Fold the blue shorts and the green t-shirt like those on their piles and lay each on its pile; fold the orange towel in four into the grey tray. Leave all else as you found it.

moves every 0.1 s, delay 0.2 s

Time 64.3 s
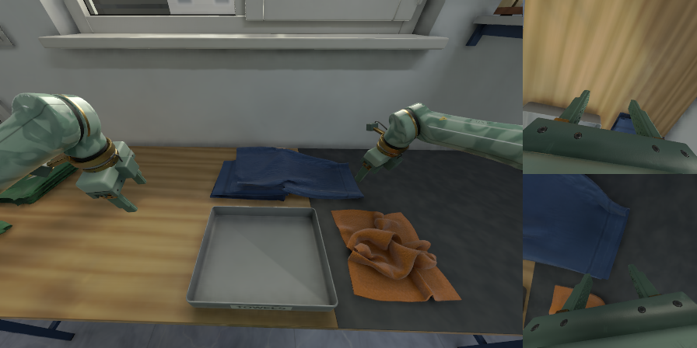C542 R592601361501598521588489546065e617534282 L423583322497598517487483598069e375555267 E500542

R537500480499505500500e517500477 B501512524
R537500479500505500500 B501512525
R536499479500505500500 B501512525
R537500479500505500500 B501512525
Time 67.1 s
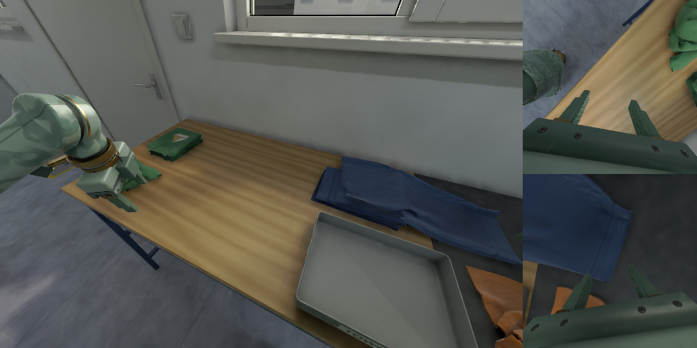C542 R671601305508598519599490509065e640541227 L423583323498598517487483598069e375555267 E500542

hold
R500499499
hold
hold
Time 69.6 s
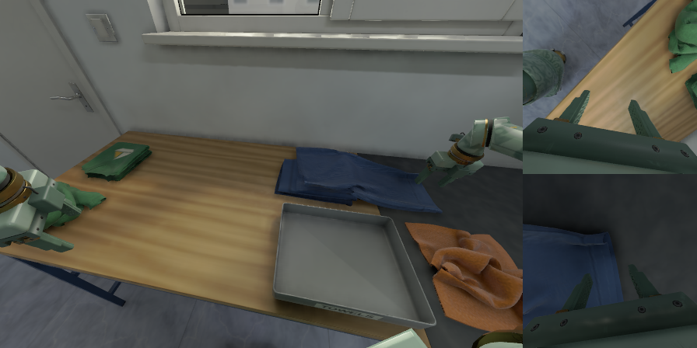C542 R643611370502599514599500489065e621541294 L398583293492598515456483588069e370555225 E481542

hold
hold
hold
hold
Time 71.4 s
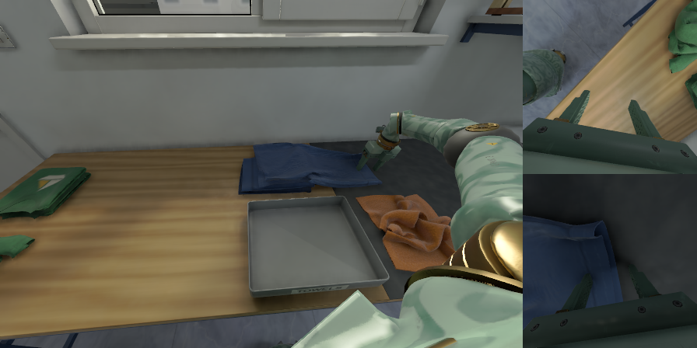C542 R612620392493599508599507508065e602545319 L387583271489598514440483578069e373555199 E470542

R498502500
R497502500500500500492
R496502499
R496502499500500500492
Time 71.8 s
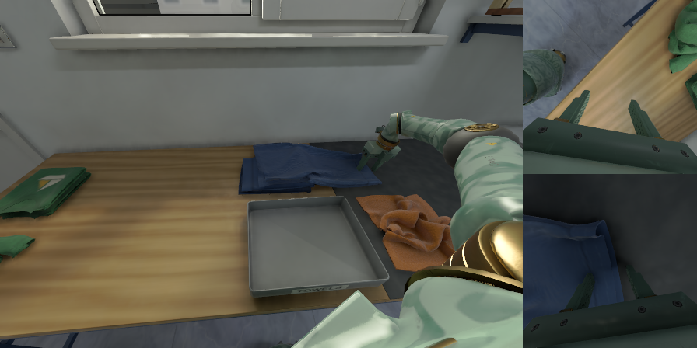C542 R612620392492599508599507508050e602545320 L387583271489598514440483578069e373555199 E470542

R496502500
R496502500500500499490
R495502500500500499490
R496503499500500500490
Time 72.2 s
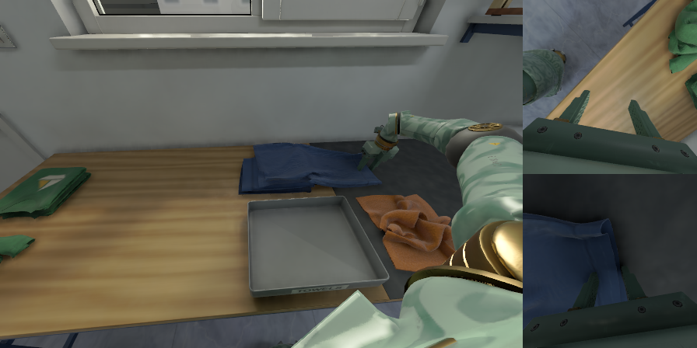C542 R610620392492599508599508508033e603545319 L387583271489598514440483578069e373555199 E470542

R495503499500499500490
R495503499500499500490
R494503499
R495504499499500500494
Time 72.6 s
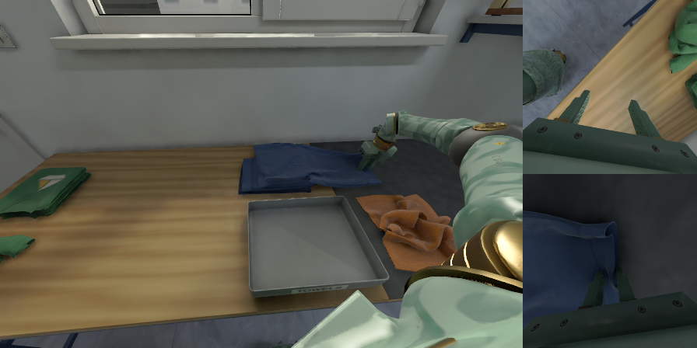C542 R608620392492599509599507509016e604544319 L387583271489598514440483578069e373555199 E470542

R495503499
R494504499500500500494
R495504500500500500494
R497504500500500500495
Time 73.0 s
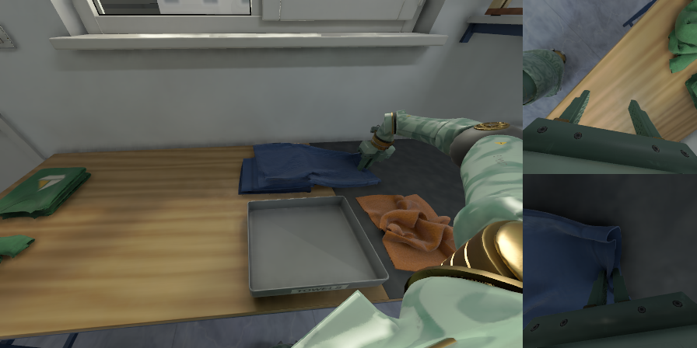C542 R607620392492599508599507509009e604544319 L387583271489598514440483578069e373555199 E470542

hold
hold
hold
hold
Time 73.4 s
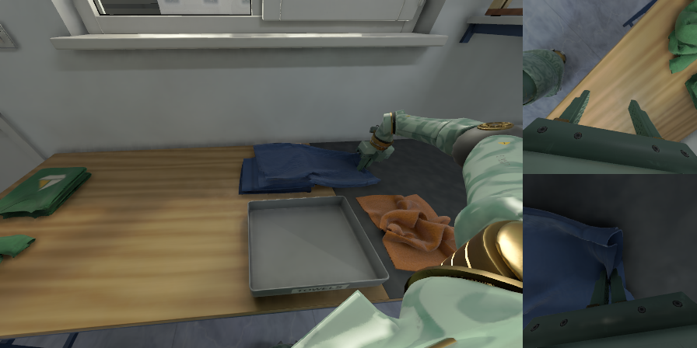C542 R606620392492599508599507509006e605544318 L387583271489598514440483578069e373555199 E470542

hold
R499498501
R498491501
R497487501
R497483499
R497482498
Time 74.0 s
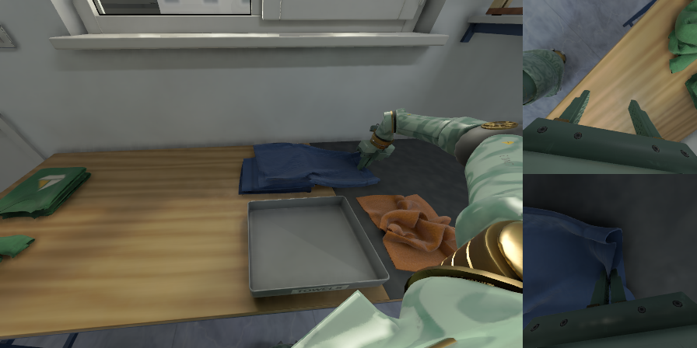C542 R605618391493599508599507509005e605543317 L387583271489598514440483578069e373555199 E470542

R497483499
R497484500
R497484500
R499489499
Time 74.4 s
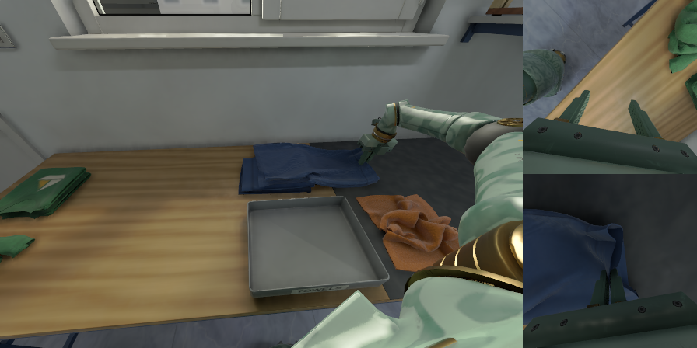C542 R604611391493599509599507509005e607541316 L387583271489598514440483578069e373555199 E470542

R500496499
hold
hold
hold
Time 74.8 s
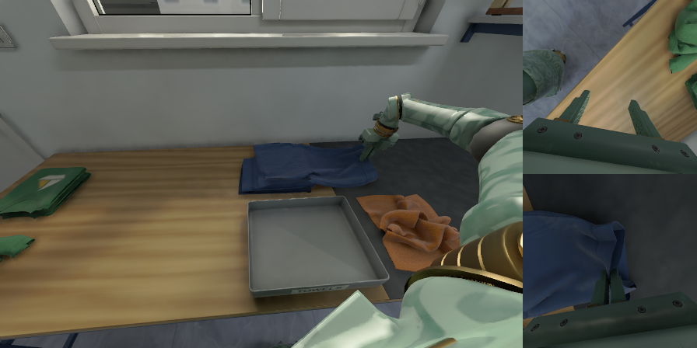C542 R603607391492599508599507509005e608540315 L387583271489598514440483578069e373555199 E470542

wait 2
R502506499499500500500
R503513499498500499500
R504516500498500499500
R503516500498500499500
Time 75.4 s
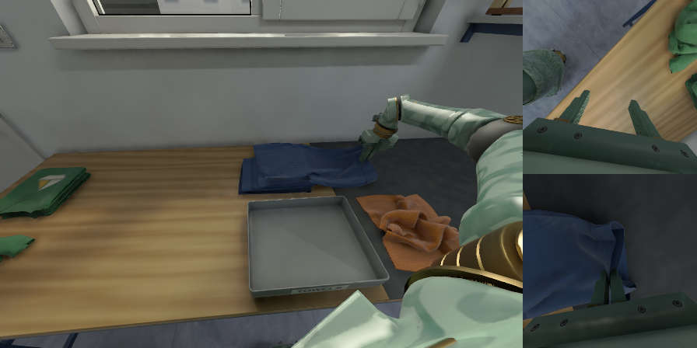C542 R604609391493599507599507508005e607540316 L387583271489598514440483578069e373555199 E470542

R503515499498500499500
R504514499498500499515
R506508499498500499500
R507502499498500499530
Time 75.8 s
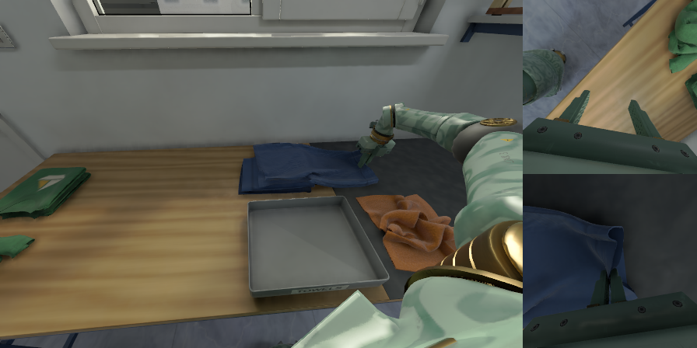C542 R605616391494600504599506508005e604542318 L387583271489598514440483578069e373555199 E470542

R508498499498500499500
R508498499499500499520
R508498500499500499500
R507498500499500499517
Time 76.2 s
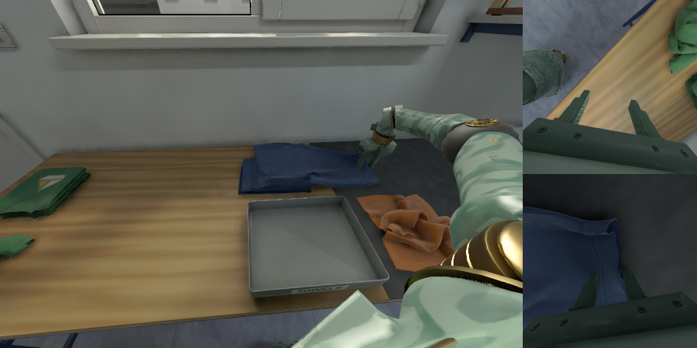C542 R608617391495600501600505508054e601544320 L387583271489598514440483578069e373555199 E470542

R503496499
R500495499500500499518
R498494499
R498495499
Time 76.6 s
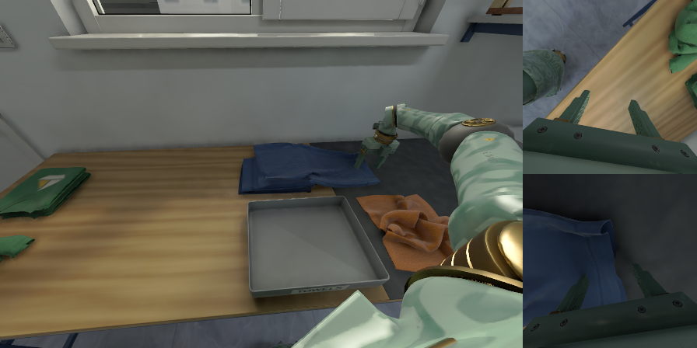C542 R610616391496600500600504508091e600544321 L387583271489598514440483578069e373555199 E470542

R499496500
hold
hold
R499500499
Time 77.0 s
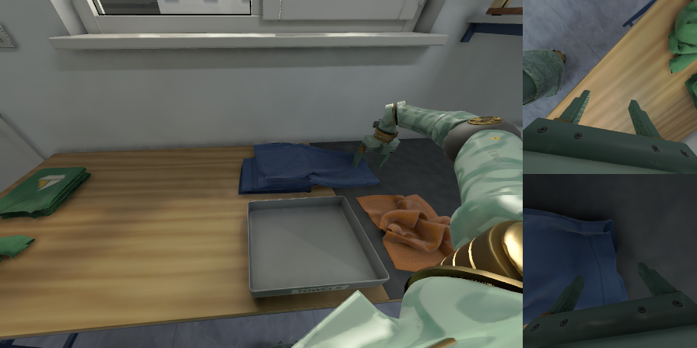C542 R609614391497600500600503508095e601543321 L387583271489598514440483578069e373555199 E470542

hold
hold
R498504500500500501500
R496509499
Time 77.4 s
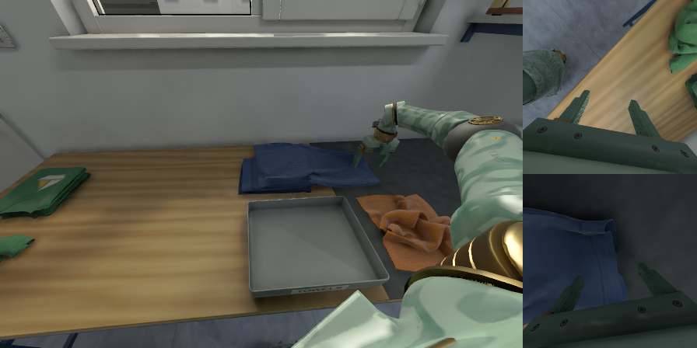C542 R609614391497600500600503508095e601542321 L387583271489598514440483578069e373555199 E470542

R495511499499500501500
R495510499500500501500
R497508500500500501500
R499505500
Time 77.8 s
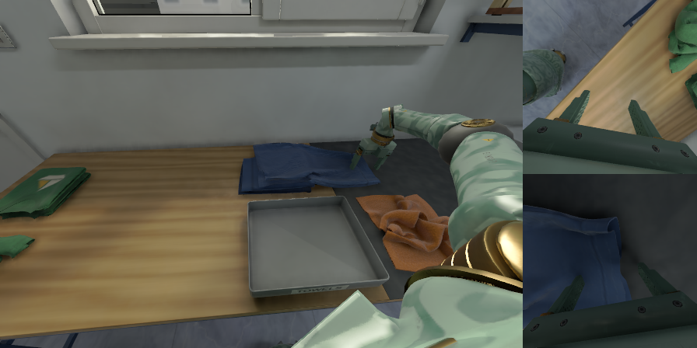C542 R607618390496600499600504508095e600544321 L387583271489598514440483578069e373555199 E470542

R500504500
R500503500
R500502499
hold
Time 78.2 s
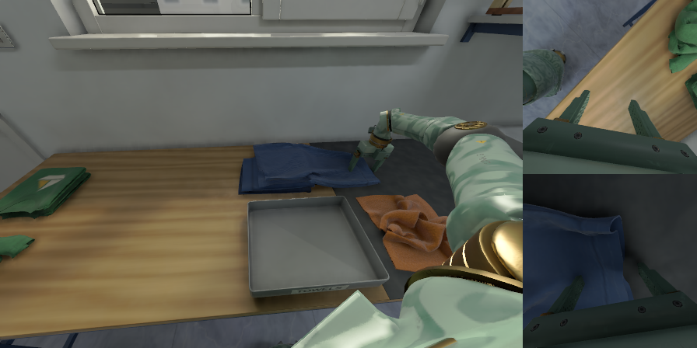C542 R607620391495600499600505508095e599545322 L387583271489598514440483578069e373555199 E470542

hold
R500501499500500501493
R499501499
R498501499500500501491
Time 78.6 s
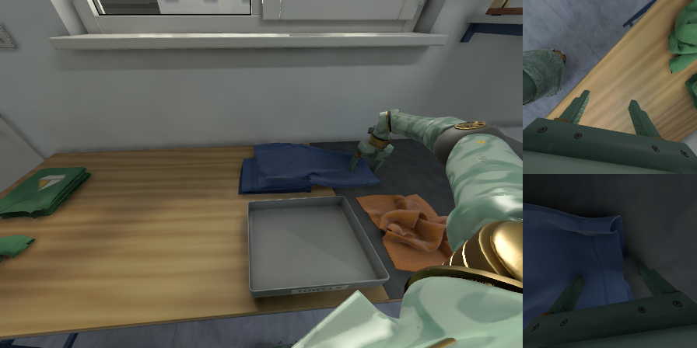C542 R607620391496600500600504508095e599545322 L387583271489598514440483578069e373555199 E470542

R497501499
R496501499500500502493
R496501499
R496501499499500502492
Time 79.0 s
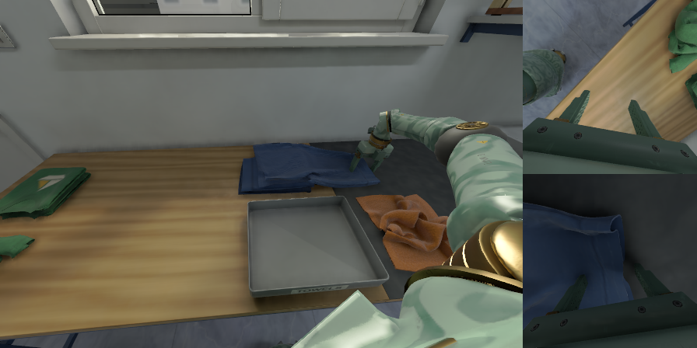C542 R606621391495600500600505509078e600545322 L387583271489598514440483578069e373555199 E470542

R496501500
R496501500500500502493
R496501500e500497500
R496501499500500502493
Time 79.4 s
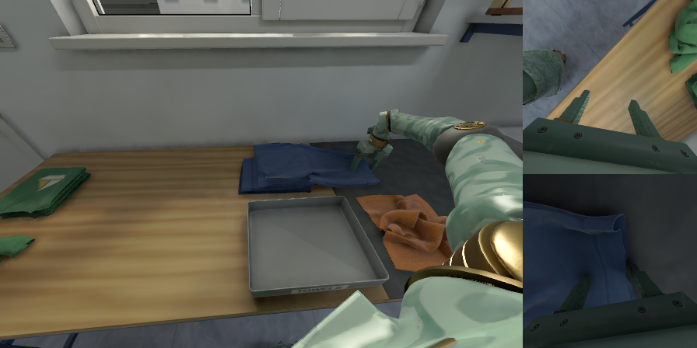C542 R605621391494600499599506508064e599546322 L387583271489598514440483578069e373555199 E470542

hold
R496501499500500502490
R496501499500500502490
R496501500500500502493
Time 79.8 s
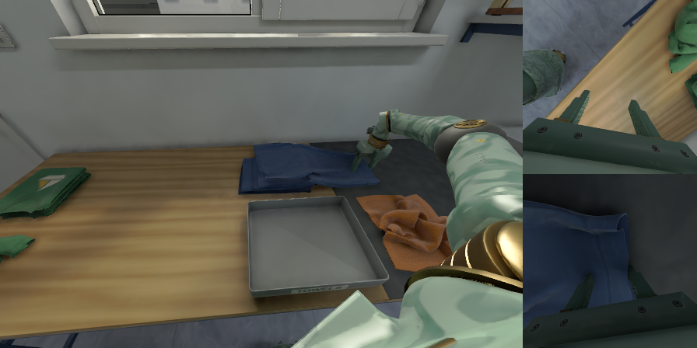C542 R605621390493600499599507508049e599545322 L387583271489598514440483578069e373555199 E470542

R496501500
R496501500
hold
hold
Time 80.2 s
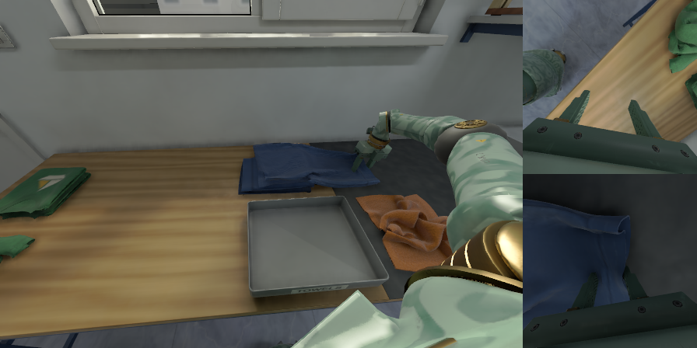C542 R604621390492600499599508508043e599545322 L387583271489598514440483578069e373555199 E470542

R497501500500500502493
R497501500500500502490
R499501500500500502492
R500501500500500502490
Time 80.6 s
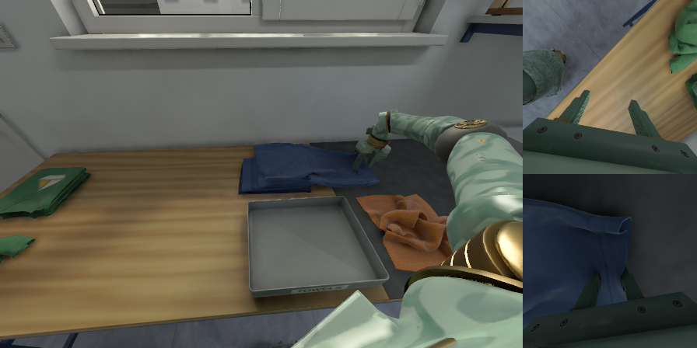C542 R603621390491600499599509508034e599545322 L387583271489598514440483578069e373555199 E470542

hold
R502501500500500501492
hold
R503501500500500500492
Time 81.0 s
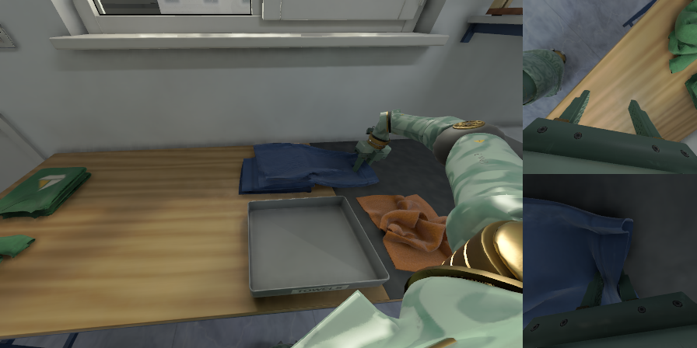C542 R603621390488599499599512509019e599545322 L387583271489598514440483578069e373555199 E470542

R503501500500500500500
R504502500500501500492
R504502500500501500492
R504502499500500500494
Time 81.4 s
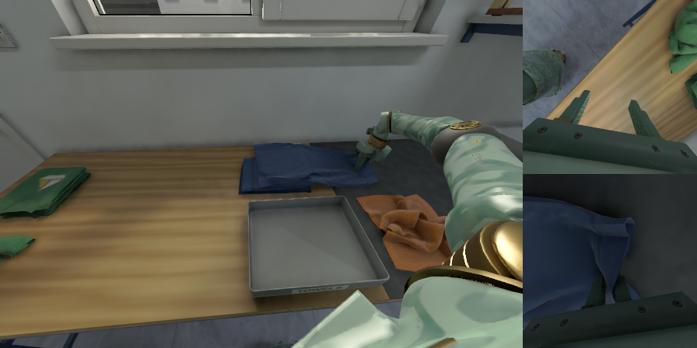C542 R603620391487599499599513509013e598546323 L387583271489598514440483578069e374555199 E470542

R504502499500500500494
R504503500500500500494
R504502500500500499495
R505502499500500499495
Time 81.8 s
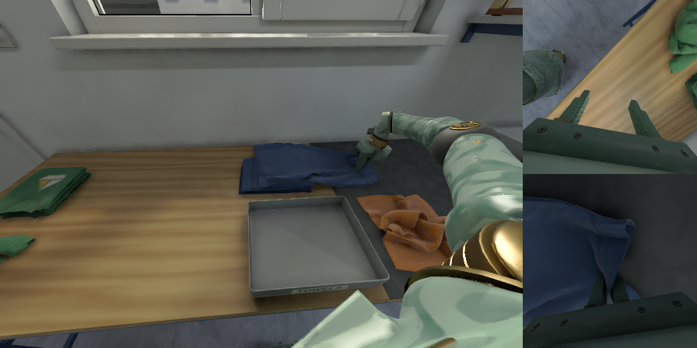C542 R603620390485599499599515508011e598546323 L387583271489598514440483578069e374555199 E470542

R505503499500500499495
hold
hold
hold
R503495500
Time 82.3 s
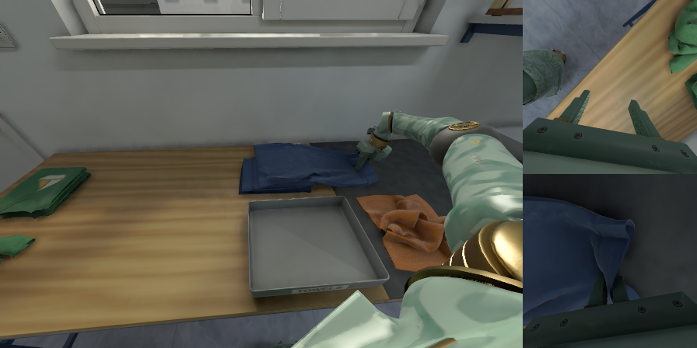C542 R603620391485599499598515509010e598546323 L387583271489598514440483578069e374555199 E470542

R502488500501501498500
R500482500502501499500
R498480499502500500500
R497481500502500500500
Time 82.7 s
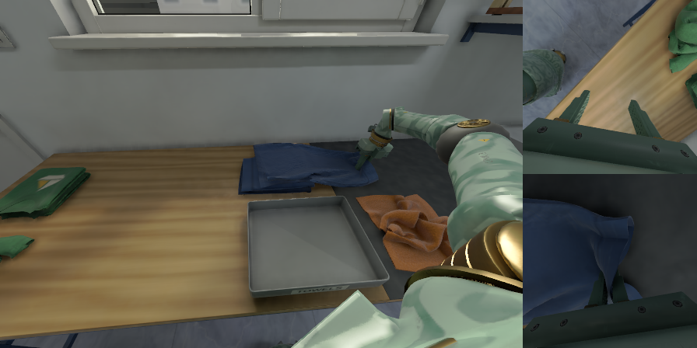C542 R603617390486599500599514508009e600544321 L387583271489598514440483578069e373555199 E470542

R497482500502500500500
R497481500
R497482500501500501500
R498488500
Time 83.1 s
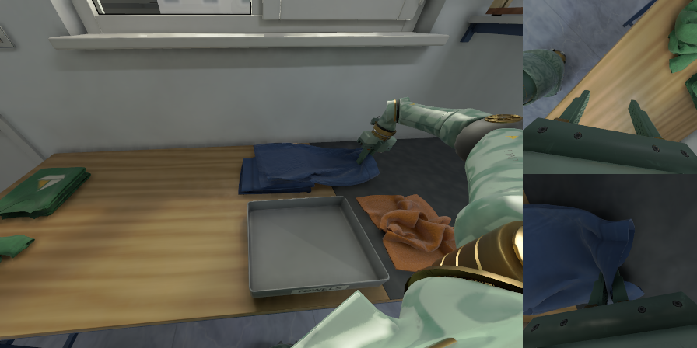C542 R602610391486599503599513509009e604540318 L387583271489598514440483578069e373555199 E470542

R499495500501500500500
R500499500
hold
hold
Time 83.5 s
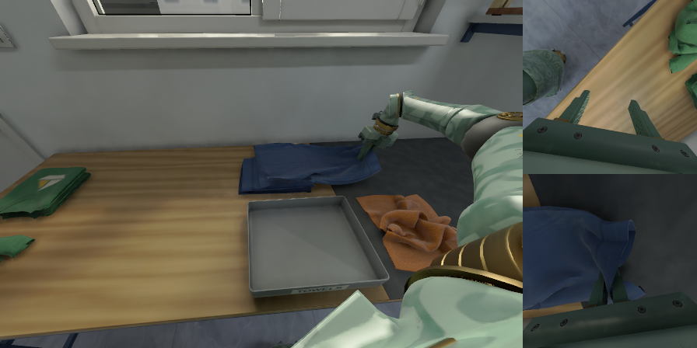C542 R601606391486599504599514509009e606539317 L387583271489598514440483578069e373555199 E470542

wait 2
R494488499
R488477499
R485472498
R485472498
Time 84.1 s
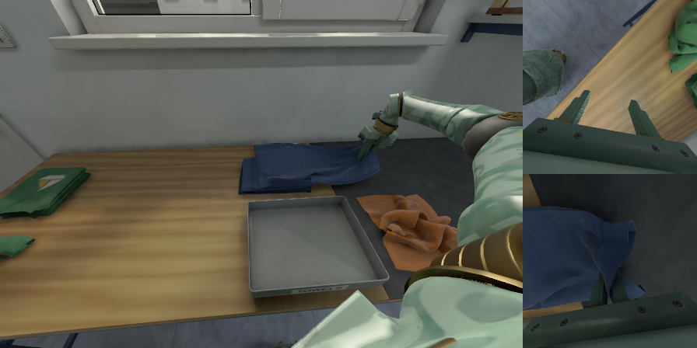C542 R600604391486599504599514509009e606538317 L387583271489598514440483578069e373555199 E470542

R485472499500500500500
R485473499501500500500
R485472499
R485472498
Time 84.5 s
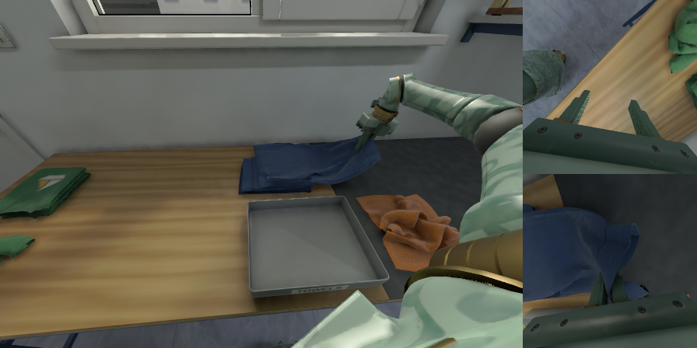C542 R593592391486599505599514508009e607535316 L387583271489598514440483578069e373555199 E470542

R481474498501500499500
R477476498501500498500
R475477497501500498500
R475477497502500498500
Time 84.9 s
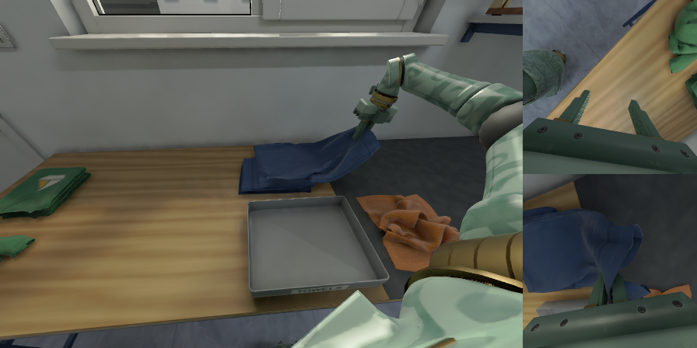C542 R586581390486599506599513508009e607532315 L387583271489598514440483578069e373555199 E470542

R476477497502500498500
R475477497502500498500e492487504
R474483497501500498500
R472488497501500497500
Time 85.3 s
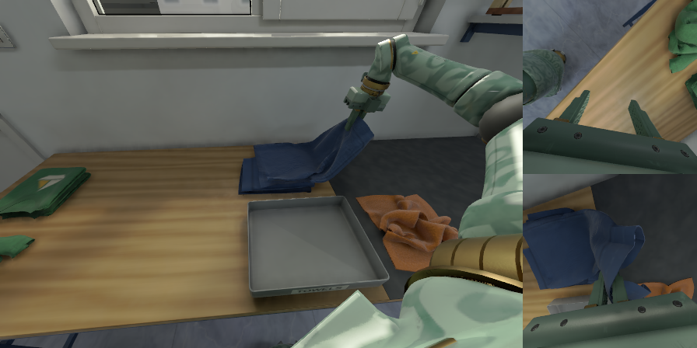C542 R576571389490599509599510508009e605529317 L387583271489598514440483578069e373555199 E470542

R471492497501500497500
R471492497502500497500
R472491497502500498500
R471491497501500498500
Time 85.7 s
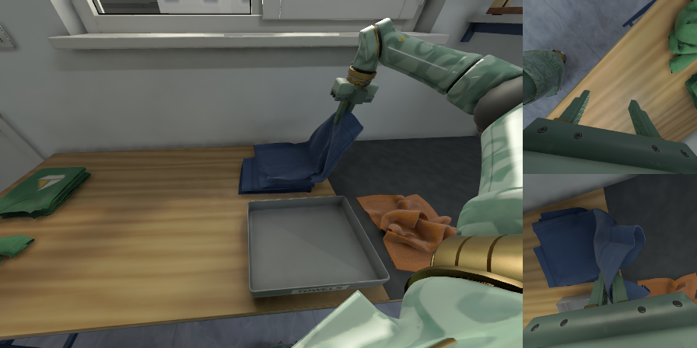C542 R564566388494599511599505508009e601525319 L387583271489598514440483578069e373555199 E470542

R471491497501500497500
R471493497501500497500
R472499497501500497500
R472506497501500496500
